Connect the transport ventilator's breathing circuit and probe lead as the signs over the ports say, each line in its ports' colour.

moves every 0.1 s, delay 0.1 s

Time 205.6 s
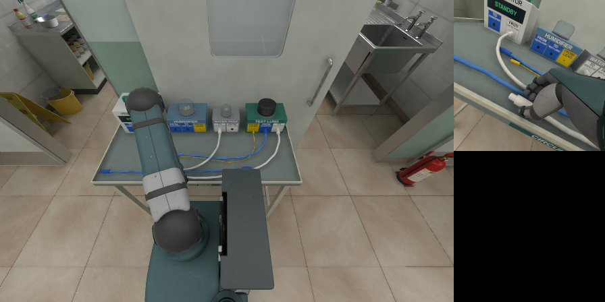C554 R428714366468595506503495600024t515527625i524567626m506564624e441580351 E410554

R496507499m500504503
R496507499
Rm501506504
Rm501507504
Ri500500499m501508504
Rm500508504
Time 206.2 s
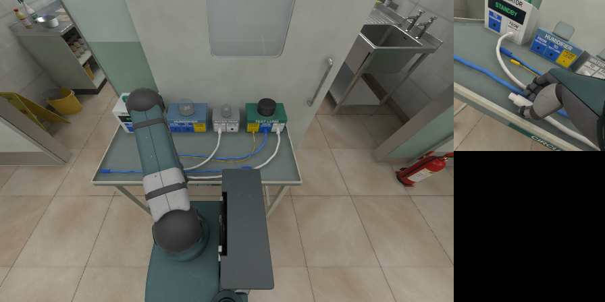C554 R428714366468595506503494600024t515527625i524567626m506564624e441581352 E410554

Rm500509505
R496502500497499499500m500510505
R497496500497498498500i500500501
R494493500498497498500m500510504
R490492499499497499500m500507502
R484492498500496500500m500502500
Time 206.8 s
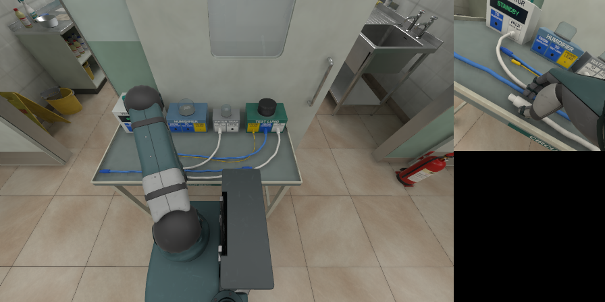C554 R428713366470595504500496600028t515527625i524567626m507572628e441578350 E410554

R480495497500495500500t500506500i500494500m500488498
R478498498500494500500m500486497
R478500497500494500500t500506500i500494500m500488497
R480502497500495500500t500504499i500497499m500494497
R484504497500496500500t501510497i499494498m499493497
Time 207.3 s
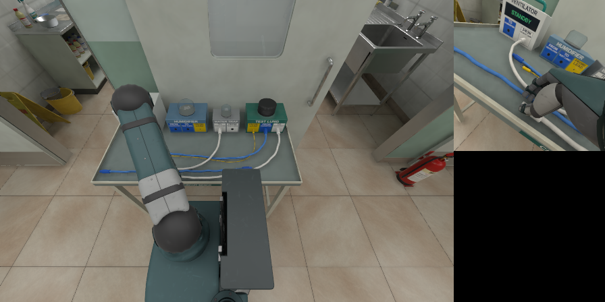C554 R419711365470595501491496600014t515532625i524561626m507561626e436575346 E410554

R489506498t500501500i500499500m500499500
R493507499500498500500m500501501
R496508499
R498507499t500492500i500507500m500507500
R500505501t500488500i500512500m500512500
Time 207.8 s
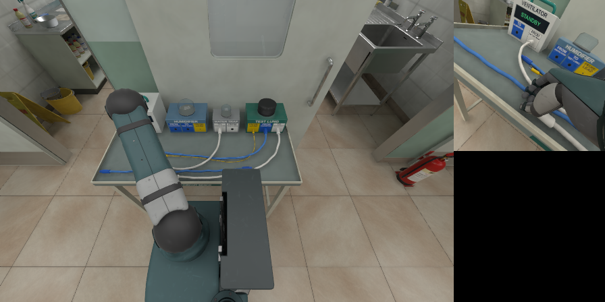C554 R413714364470595499486496599009t515535624i524559626m506559625e432578345 E410554

R501502502500501500500
R502501503t500492500
R503501502500501500500t499492501
R504501502500502500500t498492501
R505501503t498492501
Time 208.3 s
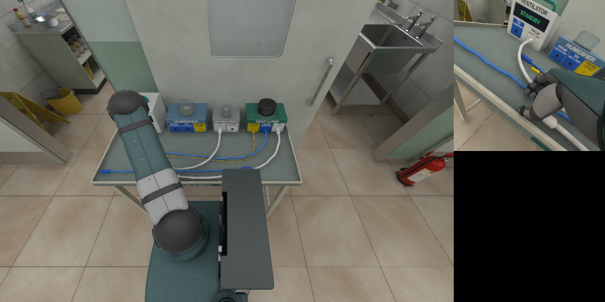C554 R414715365470595500487496599029t516526624i524571626m506570625e432579346 E410554

R506500503500502500500t498493500m500501500
R508500502500502500500
R511500501500503500500
R513501500500503500500
R516501500500504500500
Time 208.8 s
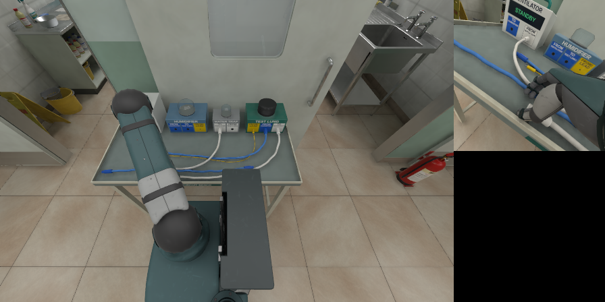C554 R417715366470595501491496600035t515521624i524571626m507571625e434579347 E410554

R518500500500505500500
R519500499500505500500t499498501
R518501499500504500500t499499501
R514503500500503500500m499500500
R511503500500503500500
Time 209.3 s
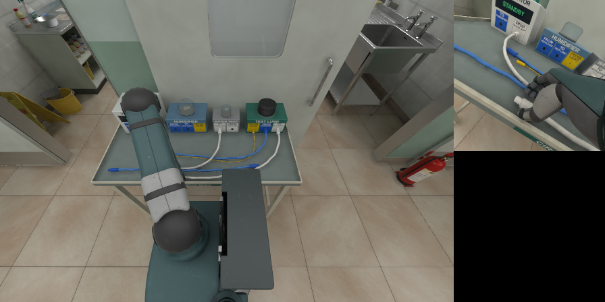C554 R425715366470595503499496600034t515521625i524571626m507571625e440580350 E410554

R507503500t499499500
hold
hold
Rt499500500
Rt500506500i500494500m499496501
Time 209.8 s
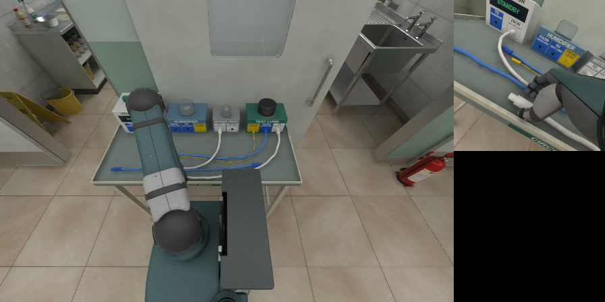C554 R428715367470595505501496600034t515522625i524571626m507571625e441581351 E410554

R501503499t500507500
Ri500494500m499495500
Rt500506499i500494499m499493499
Rt500506500i500494500
R500504499t500501500i500499500m499498499
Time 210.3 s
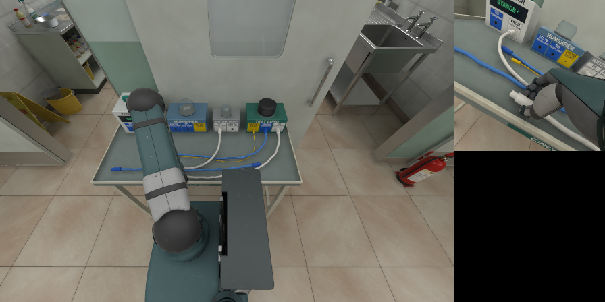C554 R428715367470595505501495600024t515528625i524564626m507570626e442581351 E410554

Rt501512496i499494498m499492497
Rt503525491i498487495m499486495
Rt504532487i497482494m498482494
Rt504529488
hold
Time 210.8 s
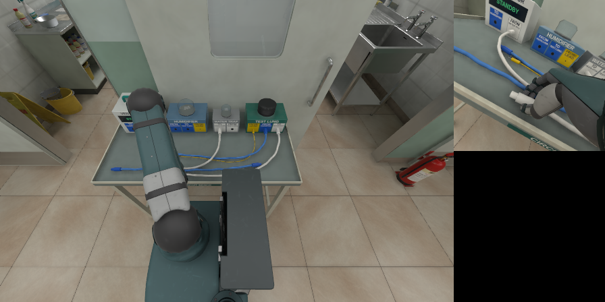C554 R428715367470595505501495600016t514534623i524564626m507566625e442581351 E410554

hold
R500501498m499485494
R500500498
hold
hold
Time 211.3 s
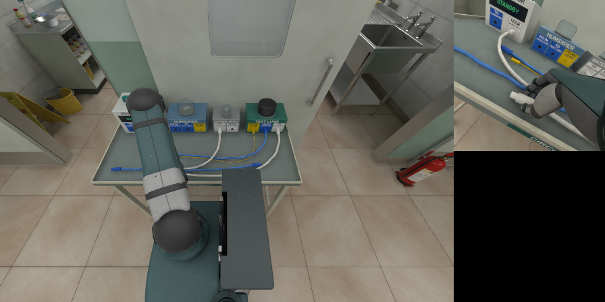C554 R428715367470595505501495600015t514534624i524564626m507565625e442581351 E410554

R499500500499500500500
hold
hold
R499495501t504525490i498483494m499486495
R499489502t504523491i498484495m499488495
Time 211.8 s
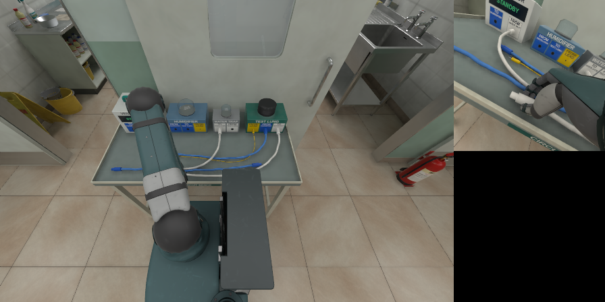C554 R428715367470595504501496600015t514534624i524564626m507565625e442580351 E410554

R499480504t504522492i498485495
R500472506500501500500t504521493i497486496m499489496
R500462509
R501454511500502500500
R505451514499504501500
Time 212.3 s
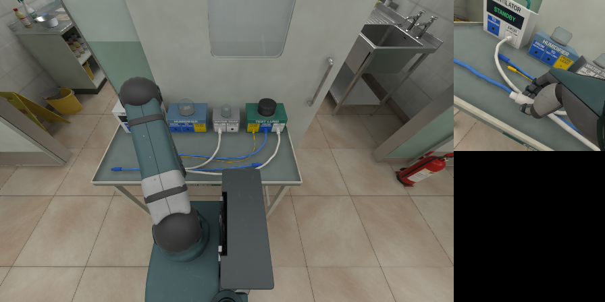C554 R428703369470595504502496600016t514532624i524563626m506564625e445567345 E410554

R511452517497508502500
R519464520495512503500t504525490i498485495m500489495
R526478521495515504500t504528488i498484494m500488494
R530491521494517505500t505531486i498482493m499486493
R532498520494518505500m499486494
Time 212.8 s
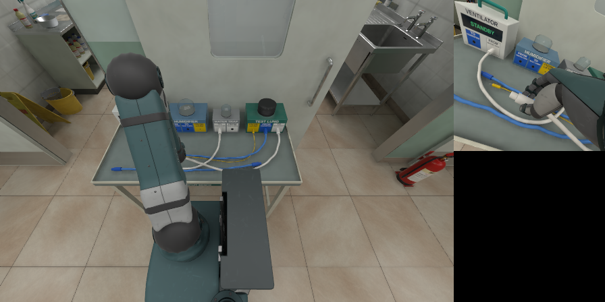C554 R435683378466594504518503598016t514533624i524563626m507564625e455548331 E410554

R533502518494518505500t504524491i497486495m499489496
R533503517495517505500t503521492i497488496m500490496
R533503518495517505500t503522492m499490496
R533504518495518506500
R534503518495518506500
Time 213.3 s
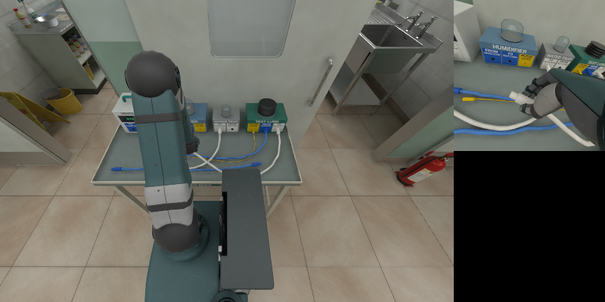C554 R449683386459591506544514589016t514533624i524563626m507564625e464548332 E410554

R535503518496517505500
R535503518496517505500
R535504518495518506500
R535504518495518506500
R535504518496517506500
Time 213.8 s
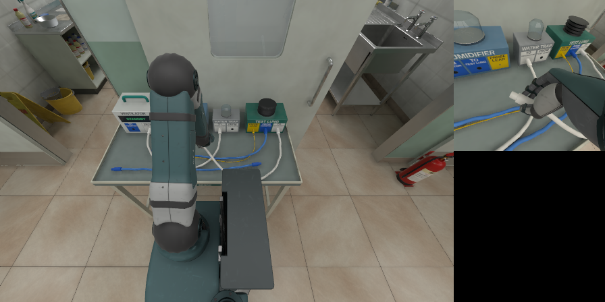C554 R466685397452587513569529566016t513533624i524563626m506564625e472551335 E410554

R536503518496517505500t504525490i498486495m500488495
R536503519496517506500t504523491m500489495
R537504519496518506500t504526490i497485495m499488495
R537504519496518506500t504529488i497484494m499486494
R537504519496518506500t505531487i497483494
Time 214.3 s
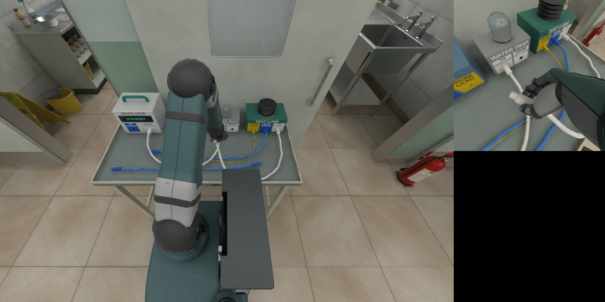C554 R484687407448582522582541539016t514533624i524562626m507564625e480556339 E410554

R537504519496517505500
R537508521496517505500
R537514523496517505500
R531525525497514504500
R523532525498510503500
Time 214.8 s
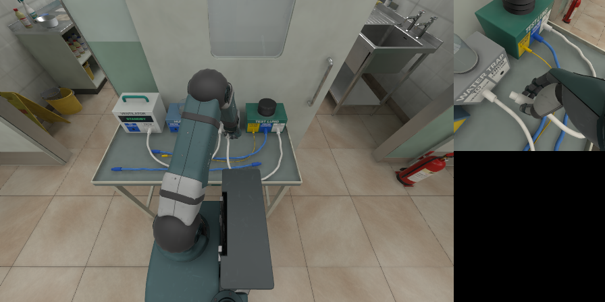C554 R502691418448579533585552509015t514533624i525562626m507564625e489565344 E410554

R514534520499505502500
R507530514
R502522509
R500514505
R500507502t504528488i497485494m499487494
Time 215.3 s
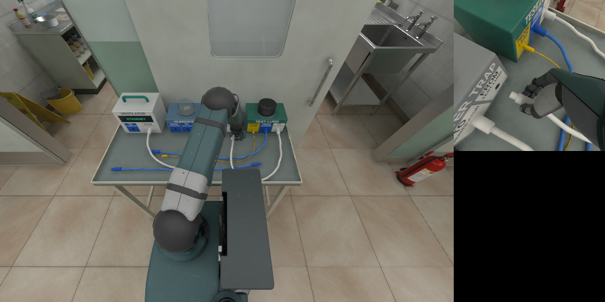C554 R509706428449578535584555500015t514533624i525562626m507564625e493582352 E410554

Rt504525490i497486495m499489495
Rt503522492i498488496m499490496
hold
hold
hold
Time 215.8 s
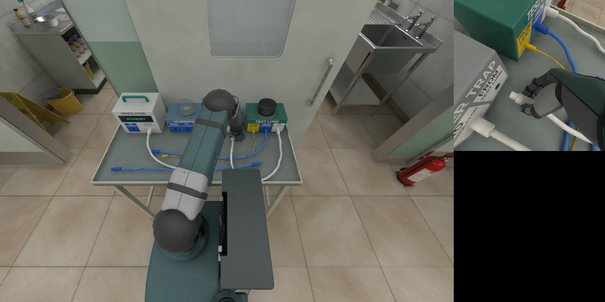C554 R509708428449578536584555500016t514533624i525562626m507564625e493583353 E410554

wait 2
R500500503499500501500
R500500505497501501500
R500500507496502502500
R500500508496502502500t504522492
R500500509495502502500
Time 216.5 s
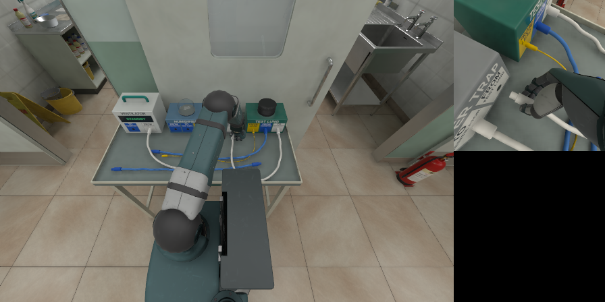C554 R509708430448578534583556497016t514532624i525562626m507564625e493585354 E410554

R500500509495502502500
R500500510496502502500
R500500510497502502500
R500500508498501501500
R500500507
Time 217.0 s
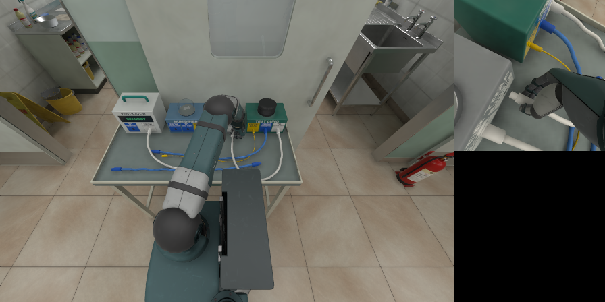C554 R509708435446579530580559490016t514532624i525562626m507564625e493591356 E410554

R500500505
R500500505
R500500504
R500500504
R500500504
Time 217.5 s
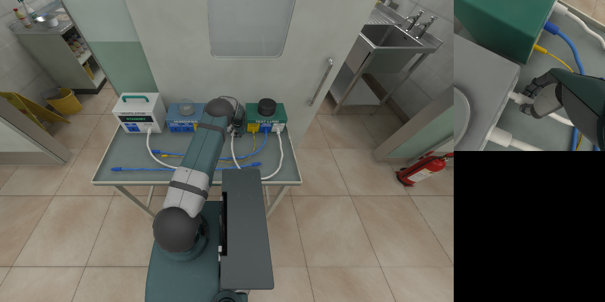C554 R509708438446579529580559489016t514532624i525562626m507564625e493594357 E410554

R500499504
R500499503t505524491i497487496m499489495
R500499502500500500500t505527489i497486495m499487494
Rt506529487i497484494m499486493
Rt506531487i497483494m498485493
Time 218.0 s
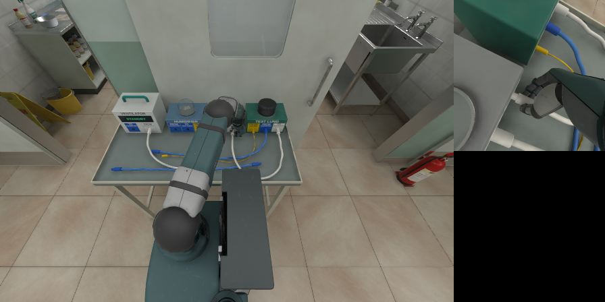C554 R509708439446579529580559489015t513533624i525562626m507564625e493595357 E410554

R500500502t507535483i496481493m498483492
R499499505t509542476i495477490m498479489
R497499507500499500500t509543475i496476490
R497499509m501478489
R497499510i496475489
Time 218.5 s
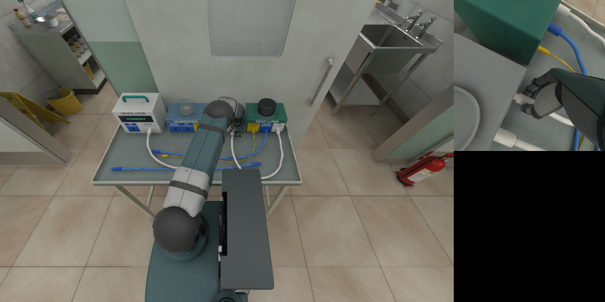C554 R508708440446579529580559489014t513534624i529562626m503564625e492596358 E410554

R496497511501499500500
R494495513t508541476i489478490m493478489
R494497513501498499500t511540478i494474489
R492497514
R492497513501498499500t513539478
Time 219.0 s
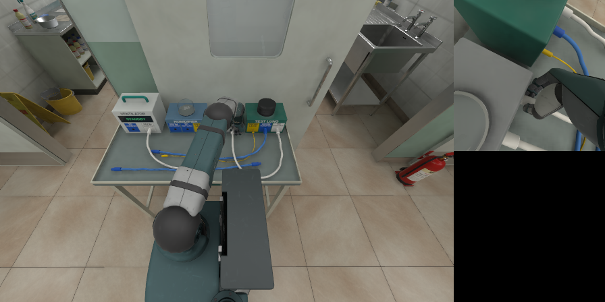C554 R508707443445579528580559489014t507536622i520564626m506566626e492599359 E410554

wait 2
R494499508
Rt511531486i504476492m500481492
R497499504t504511497i502492499m500493498
R500500501501500499500t500499500i499501500m500501500
R500500501t500497500i497503499m500503499
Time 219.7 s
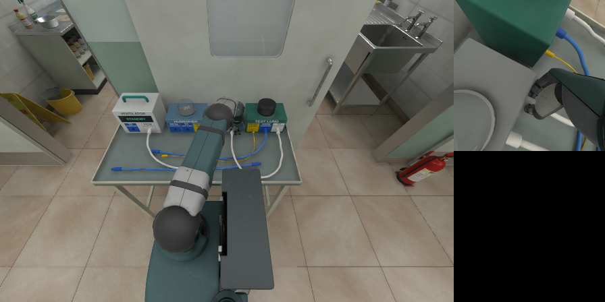C554 R508707444445579528580559490015t505536622i518566627m504567627e492600359 E410554

R499500499t500495500i498504499m500504499
R499500498t506491501i501503499m501503499
R500500496501499500500t508492502i504499500m501498500
R501500495501498499500t508495502i505498500
R501500493500497499500t505499501m501496500
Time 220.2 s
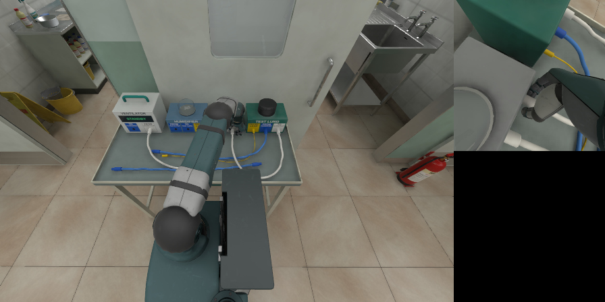C554 R508707443446579528581559491028t509528623i518570626m505571626e492598358 E410554

R501501492500497499500i503498499
R500501492500497499500i503499499m501499499
R499501491500496499500t501500500i502499500
R500501491501496499500
R500501492501496499500
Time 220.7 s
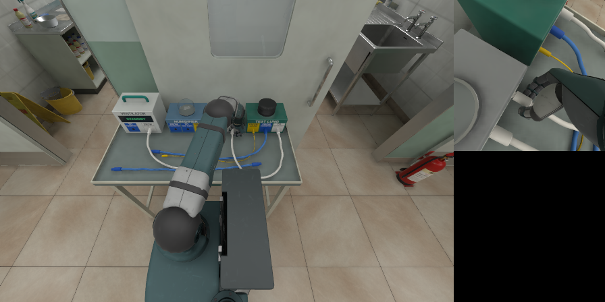C554 R508708439445580526582557496026t514526624i523567625m506567625e493594357 E410554

R500501494500497499500t500504500i500495500m500496500
Ri500494500
R500500500t500504500i500494500m500496500
R500500502t500504500i500499499m500495500
R500500502t500499500i500500499
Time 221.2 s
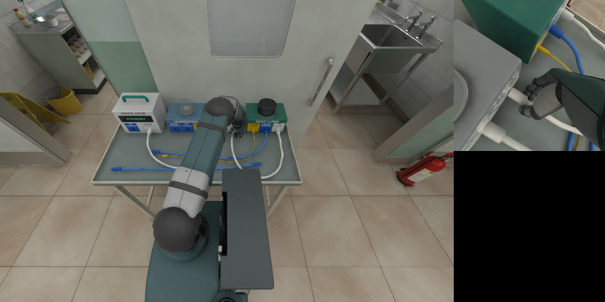C554 R508708436445580524582557500019t515530624i524564626m506564625e493593356 E410554

R500500502m500495500
R500499503t501499500m500495500
R499498505500499500500m500495500
R498497507t501502500m500499500
R497496510t502519495i499491498m500492496
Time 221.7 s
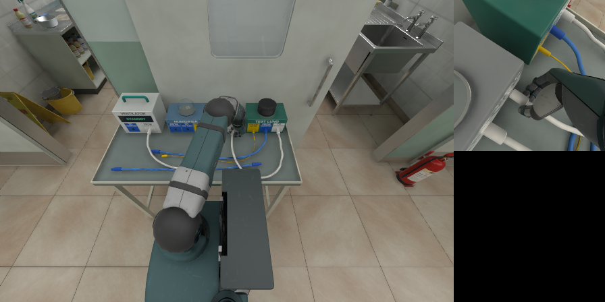C554 R508708437445580523582557500018t514528624i524564625m506558626e493594357 E410554

R497496512501499500500t504535485i498483494m499484490
R496495515t506544476i497477490m499477486
R496495517i496477490
R496495516
Ri496476490m500476487
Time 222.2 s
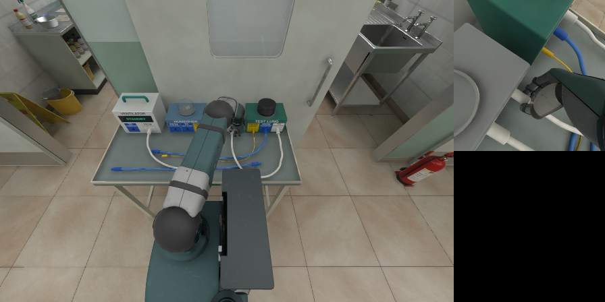C554 R507708440444580522582557499013t514534623i524564625m504560625e492596358 E410554

hold
hold
R498497505t508538479i497476491
R500499499503500499500t507535482i497478492m500477488
R500499497t506533483i497479492m500478489
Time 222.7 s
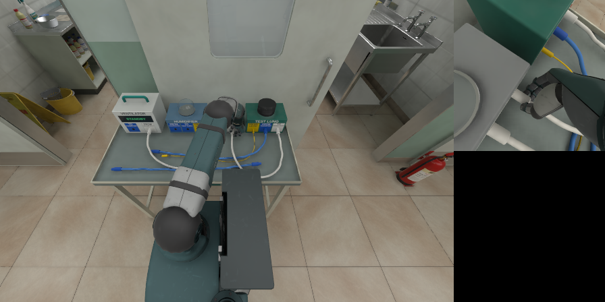C554 R508708439445580522582557500013t514535623i523565625m505561626e492596357 E410554

R499499497t505532485i498480493m500479490
Rt504531485m501481490
Rt504530486i498480493m503484491
R500500497t505530487i498481494m505485493
R500500497t504529487m504485492
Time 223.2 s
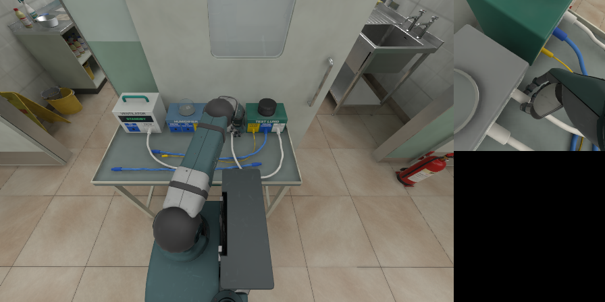C554 R508708438445580524583556500011t514534623i524565626m501556625e493594356 E410554

hold
R499499499t501520492i497487495m500491494
R499499500500500500500t499503498i498498498m500504498
R499498500t498490501i499506500m500513500
R500497499t499487501i499506500m500513500
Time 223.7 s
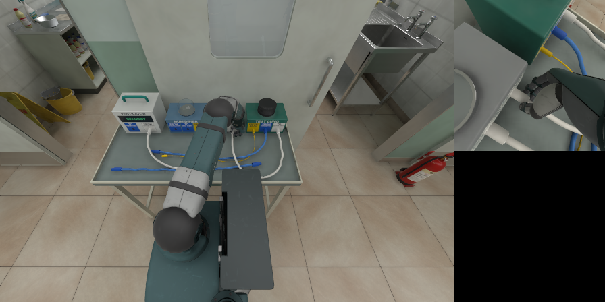C554 R508708438445580523582557500015t516533623i525566625m506561625e493594357 E410554

R502495498t499487501i499506500m500511500
R505492497500501500500t500494501i499503500m500504500
R509486494500502500500t500499500i499500500
R511480488500503500500m500499500
R507475477m500499500
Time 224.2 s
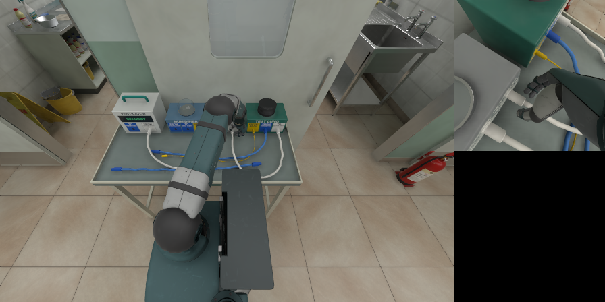C554 R510704436445580524582557499036t515521624i524572626m507572625e494591355 E410554

R499474469501499499500
R481481469504490497500
R464490474506481494500
R455498482507476493500
R454502487507475492500
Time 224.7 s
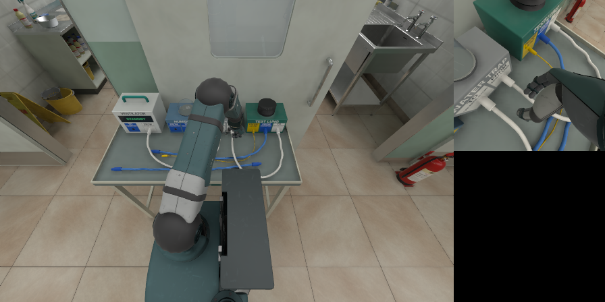C554 R502694422446582521584551516034t515522624i524571626m506572625e491572349 E410554

R454503490507475492500
R453503490507475492500
R452503490508475492500
R452504490508475491500
R453504491508475491500
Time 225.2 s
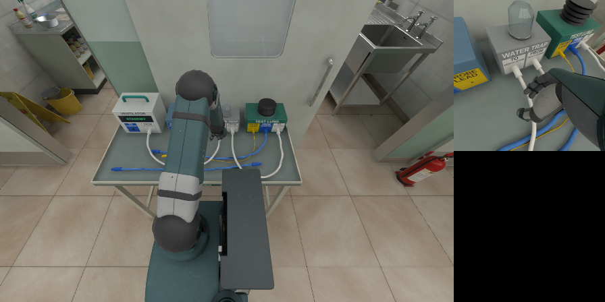C554 R479696416452587509574534558034t515522624i524571626m506572625e480566347 E410554

R453504490508476491500
R453503490509476491500
R453503489509476491500
R455503489509477491500
R457504490509479492500
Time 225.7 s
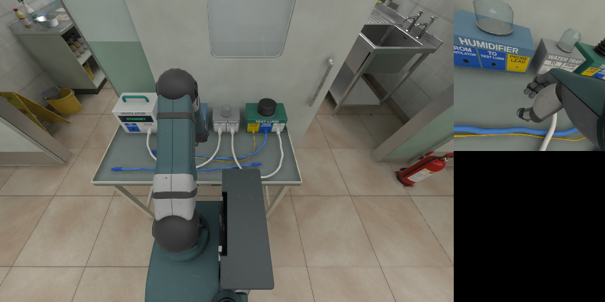C554 R457698411464593505545512589034t515522624i524571626m506572625e468565348 E410554

R463503492508482493500
R470502493506486494500
R478501495504490496500
R484501496503493498500
R492501498502496499500
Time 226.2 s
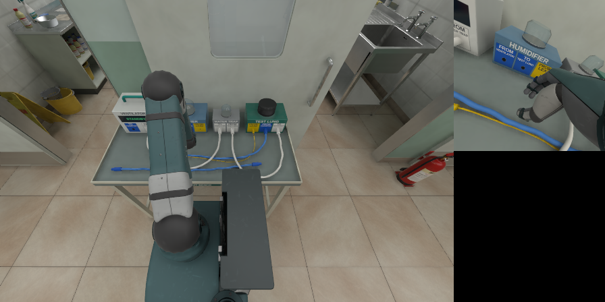C554 R442700408473596507520498598034t515522624i524571626m506572625e459567348 E410554

hold
R499500500
hold
hold
hold
B504500500
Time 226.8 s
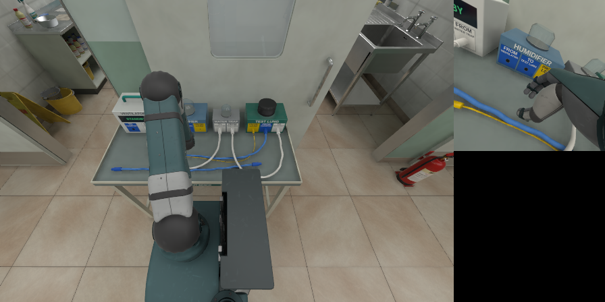C554 R441700407474596508517497598034t515522624i524571626m506572625e457567348 E410554

B514500500
B529500500
B544500500
B555500499
B560500499
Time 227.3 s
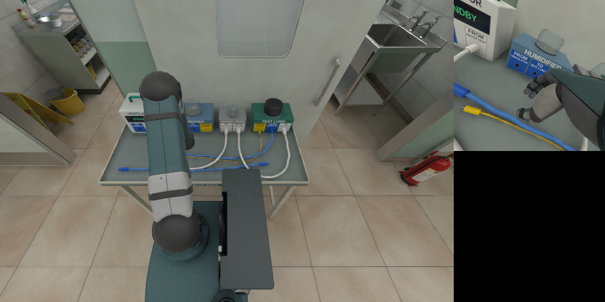C554 R440700407473596508517497598034t515522624i524571626m506572625e460567348 E410554

B560500499
B556500500
B548500500
B536500500
B520500500
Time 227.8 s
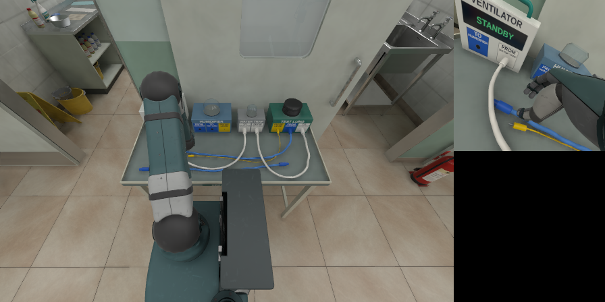C554 R441700407474596508518497598034t515522624i524571626m506572625e460567348 E410554

hold
hold
hold
hold
hold
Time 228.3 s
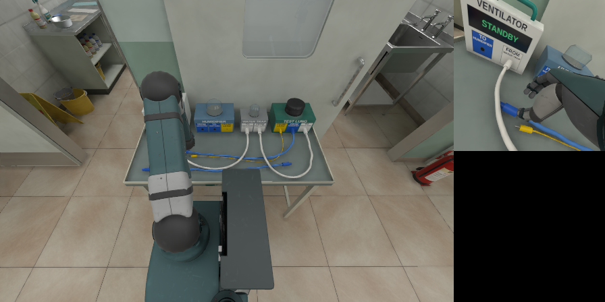C554 R441700407474596508518497598034t515522624i524571626m506572625e457567348 E410554

hold
hold
hold
hold
hold
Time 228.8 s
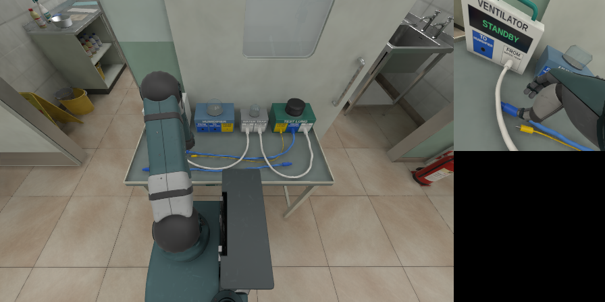C554 R441700407474596508518497598034t515522624i524571626m506572625e457567348 E410554

R497507500500499499500i500499500
R493514501499497499500t500507499i500496499m500497499
R491522502499497499500t500503500i500498500m500497500
R492525502500497499500t501509498i500495499m500495499
R496526500t500498500i500501500m500501500
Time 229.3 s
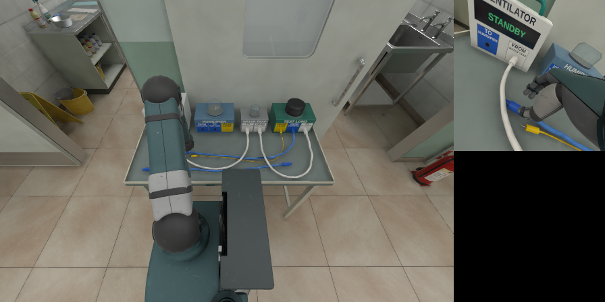C554 R438706408475597506514498599028t515526624i524568625m506569625e456571350 E410554

R498523500i500501500m500501500
R500516500500500500500m500501501
R500510500t500502501i500497501m500496501
R500505500i500496500
R500503500i500495500m500495500
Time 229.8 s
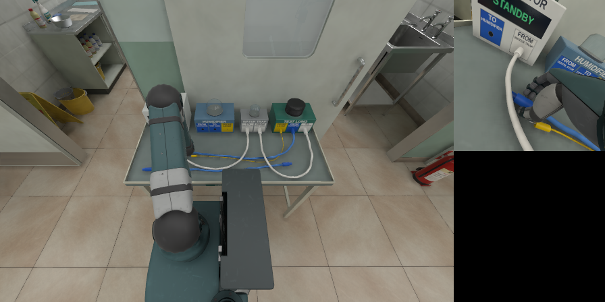C554 R437715408475597506513497599027t515526624i524567626m506567625e454580355 E410554

R499503498t500505500i500494500m500495500
R499503496t500505500m500495500
Rt500502500i500499500m500495500
Ri500497499m500499500
Rt501512496i499492497m499495498
